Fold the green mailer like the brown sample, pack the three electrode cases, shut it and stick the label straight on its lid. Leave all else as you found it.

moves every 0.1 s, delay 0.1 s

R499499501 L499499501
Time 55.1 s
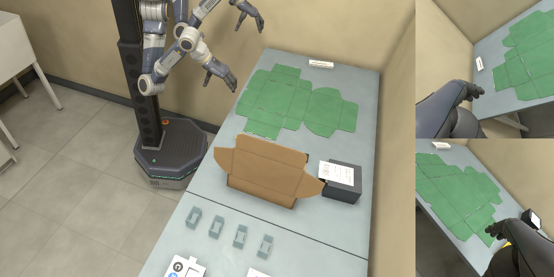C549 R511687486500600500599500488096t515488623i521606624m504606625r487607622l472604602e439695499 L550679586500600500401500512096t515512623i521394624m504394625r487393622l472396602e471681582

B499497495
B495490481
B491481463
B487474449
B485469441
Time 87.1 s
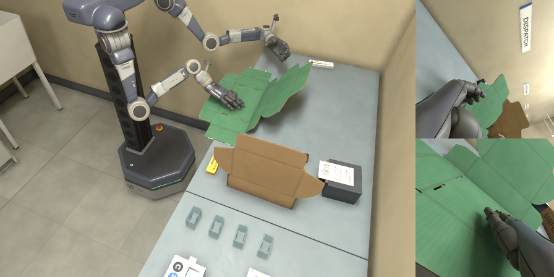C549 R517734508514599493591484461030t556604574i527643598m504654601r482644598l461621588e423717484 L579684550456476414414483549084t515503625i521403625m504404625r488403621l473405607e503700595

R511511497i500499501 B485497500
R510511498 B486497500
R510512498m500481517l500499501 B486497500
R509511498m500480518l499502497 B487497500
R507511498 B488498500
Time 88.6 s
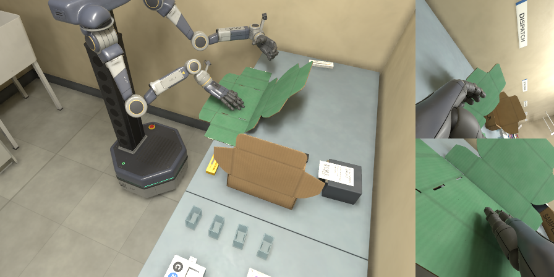C549 R517734508514599493591484461029t556604574i527643597m504654601r482644599l460621588e421711482 L566684553456476413414483548084t515503625i521403625m504404625r488403621l473405607e489700598

Rr500499501
Ri500501500
Rr500500501
Rr500499501
Rr501500500
R500500499500500500500i500499501m501478519r500499501 L503501500505502496500t500496500i500505500m500505500r500505500l500504502
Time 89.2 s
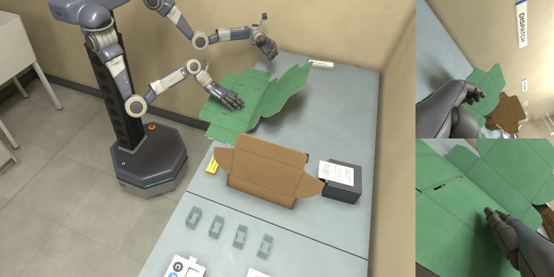C549 R517734508514599493591484461030t556604574i527644597m504654601r482644598l460621588e421711482 L565684553456476413414483548084t515503625i521403625m504404625r488403621l473405607e489700598

Ri500498501r501500500 L509504500515504489500
R498503501i500501499m500482514r500500499l500499501 L512504501521506484500t500496500i500504500m500505500r500505500l500503501
Ri500501499m500487510r500501499l500502497 L511505502523507483500t500496500i500503500m500503500r500503500
Rm500489509 L510505501524507483500t500491500i500505500m500503500
Rm500490508 L510505499524507483500t500498500i500502500m500501500
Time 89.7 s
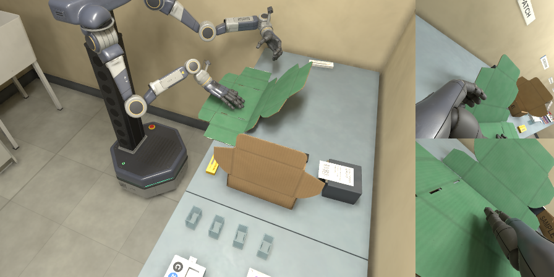C549 R518732507518598491590480462026t556604574i527644597m504646609r483645597l461620589e421711482 L571688554446516417416486552072t515497625i521409625m504410625r488409621l473409608e498690603

Rm500491508 L509505497524507483500t500491500i500505500m500503500
Rm500491508 L508506497523506483500t500503500i500499500m500500501
Rm500492507 L508506496523506483500m500499500
Rm500493506 L507505495523507483500m500499500
Rm500494505 L506505494523507483500
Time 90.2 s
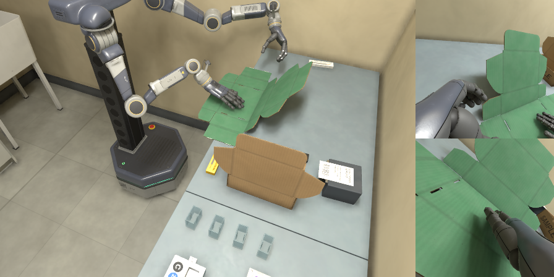C549 R518733508517598492590481462027t556604574i527643597m504648608r483645597l461621588e421711482 L576694554450566444419486556069t515495625i521411625m504411625r488409621l472409608e506675604

L504507494523507483500
Rm501495505 L504507493523507482500
Rm501494506 L503507493523507483500
Rm501494506 L502507493523507483500
L502508493523507483500
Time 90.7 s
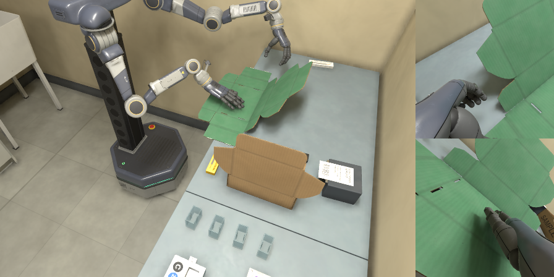C549 R518733508517598492590481462027t556604574i527643597m504649607r483645597l461621588e421711482 L580699552471595487422484561070t515496625i521411625m504411625r488410621l472409608e507671599

L502517492518505487500
Rm500494505 L503529489509503493500
Rm500495504 L499534483503501497500
Rm500496504 L491528474501500499500
Rm500498502 L482515477
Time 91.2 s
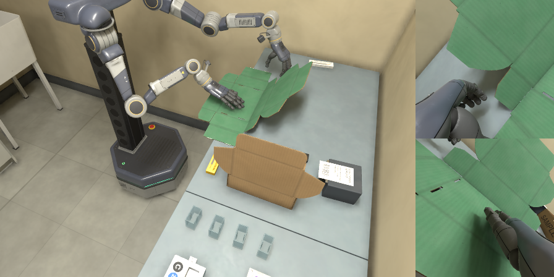C549 R518733508517598492590481462028t556604574i527643597m504649606r483645597l461621588e421711482 L582712546487598511424483562070t515496625i521411625m504411625r488410621l472409608e504676594

Rm500499501 L474503492
L471496505e490526514
Rm500499500 L470492510499500500500e491523516
Rm500499501 L469493507499500499500
Rm501499501 L468496502498500498500
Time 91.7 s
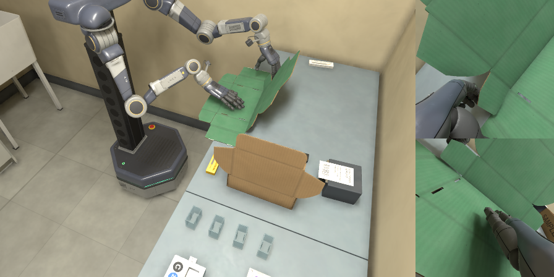C549 R518733508516598492591482461029t556604574i527643597m503652603r483645597l461621588e421711482 L568712544488599510423484562071t515496625i520410625m504411625r488410621l472409608e499688596

Rl500499501 L469498494497500497500i501501500
Rm502498502l499502497 L474498485497499497500
L478499478498498497500i501502500
L482499472498497497500
Rm503497504 L488502470497497496500
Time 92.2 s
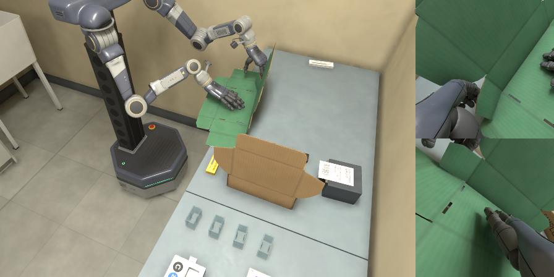C549 R518734507515599492590483461029t556604574i527643597m503653601r483645597l460620588e421711482 L554712537494600505420492560070t515496625i521411625m504411625r488410621l472409608e491698598

Rm504497504 L495505469496497495500
Rl500502497 L501509470497496496500
L507512471498496497500i501500500
Rm503497503 L507511478499497498500
L503505489
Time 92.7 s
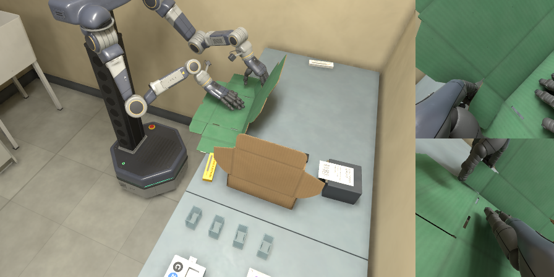C549 R518734507515599493590483461029t556604574i527643597m504653602r483645597l461620588e421711482 L556717521500600500415500553070t515496625i521411625m504411625r488410621l472409608e488698590

L492498499t500493500m500508500r500509500l500511501
L478492506t500489500m500512500r500512500l500515501
R499496501 L476490505501506500500t500489500i500501500m500512500r500512500l500513500
R500488501m503497503 L486490499502516501500t500490500r500510500l500504500
R506479498 L494491493502524502500t500492500m500505500r500505500l500502500
